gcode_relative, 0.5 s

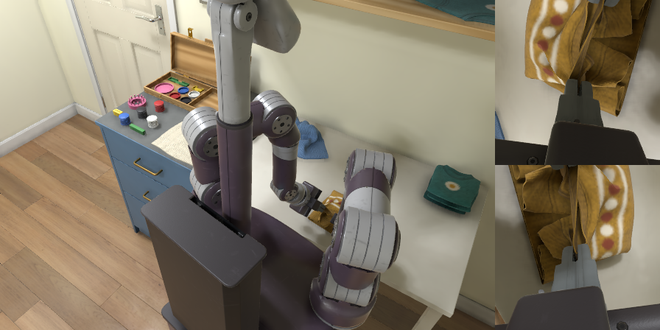R 386 -46 814, 62 24 -74, 77 0 64, 3. L 390 56 816, 63 -24 -74, -76 -1 -64, 2. Base. Camera -369 -301 1751, 55 49 -68, 67 -75 0

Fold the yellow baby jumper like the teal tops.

T1 G91 G1 X-3.7 Y0.0 Z-4.8 A0.0 B0.0 C0.0 S1.2
T2 G91 G1 X-3.8 Y0.9 Z-5.2 A0.0 B0.0 C0.0 S1.2
